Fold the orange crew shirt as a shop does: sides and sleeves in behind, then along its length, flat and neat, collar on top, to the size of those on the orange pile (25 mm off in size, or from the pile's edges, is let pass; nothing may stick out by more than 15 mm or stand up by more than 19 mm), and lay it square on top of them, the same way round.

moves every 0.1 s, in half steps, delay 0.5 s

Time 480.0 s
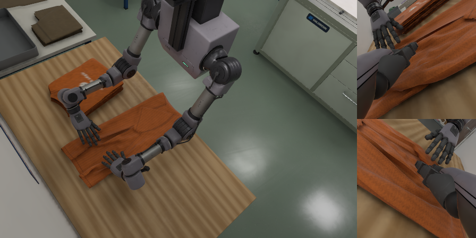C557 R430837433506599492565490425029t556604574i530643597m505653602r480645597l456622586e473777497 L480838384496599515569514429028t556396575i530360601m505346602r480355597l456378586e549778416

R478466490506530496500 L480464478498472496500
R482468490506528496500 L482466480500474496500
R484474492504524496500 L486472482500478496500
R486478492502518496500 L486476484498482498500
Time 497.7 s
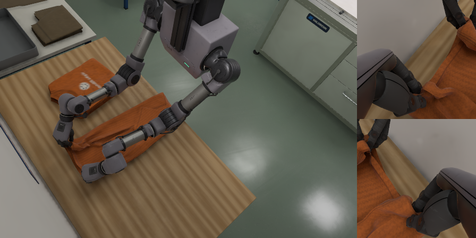C557 R414826408510599488469492405000t515535625i521549625m505548626r489547622l472548609e478777486 L446827372490599511598508518000t515463625i521449626m505449626r489453621l472452609e532776425

hold
hold
hold
hold
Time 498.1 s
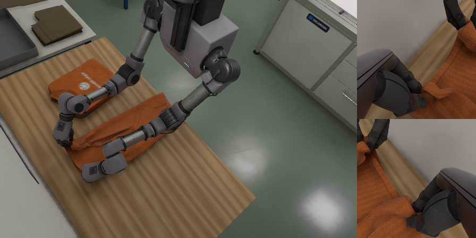C557 R414826408511599488469492405000t515535625i521549625m505548626r489547622l472548609e478777486 L446826372489599512598509518000t515463625i521449626m505449626r489453621l472452609e532777425

hold
R504482506498500502500 L506480504500502502500
R508462512494498502500 L514460508500502504500
R512450516490496498500 L518450510502502510500
R512444518486496496500 L518446510506504514500
R512440518482496496500 L518440512508504516500
R516436520482496494500 L522436514508504516500
R520438524482496494500 L526438518506506516500
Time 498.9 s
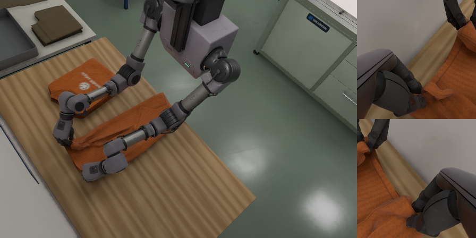C557 R415822409510598486470489405000t515535625i521549625m505548626r489547622l472548609e480778487 L447822373487599511598511517000t515463625i521449626m505449626r489453621l472452609e533778426

R522440526482494494500 L528440520506506518500
R526438528482494496500 L532438522506506518500
R528442528484496498500 L532442524504506516500
R530446528484496500500 L532446526502504516500
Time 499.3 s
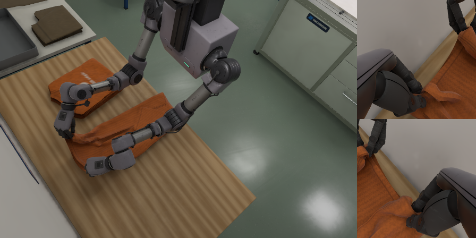C557 R419809412513596474472479406000t515535625i521549625m505548626r489547622l472548609e482782493 L451809376476596516596521516000t515463625i521449626m505449626r489453621l472452609e539782428

R528454526486496500500 L530454526502504514500
R522464524488496500500 L524464522502504512500
R518472518490496500500 L518472516502502510500
R510486508 L510486508
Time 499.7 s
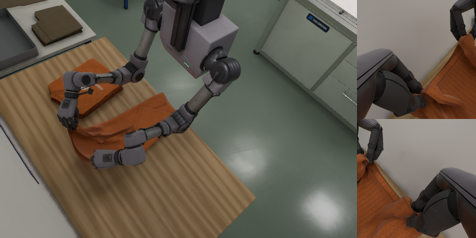C557 R424795418516591463475467409000t515535625i521548625m505548626r489547622l472548609e484786500 L457795381465591520593533512000t515463625i521449626m505449626r489453621l472452609e546785430

hold
R498498500 L500498498500502500500
hold
R500500500 L500500500
